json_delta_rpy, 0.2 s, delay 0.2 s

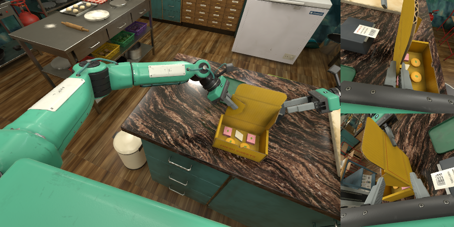R 644 -286 1110, -13 85 -51, 89 -12 -44, 53. L 637 -103 1067, -11 -81 -57, -99 14 0, 6. Base. Head 17 51. Camera 130 20 1570, 60 18 -78, 29 -96 0

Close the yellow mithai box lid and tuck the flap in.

{"right": {"position": {"x": 9.6, "y": 34.0, "z": 13.2}, "rotation": {"roll": 0.2, "pitch": 1.7, "yaw": 0.1}}, "left": {"grip": 0.00}}
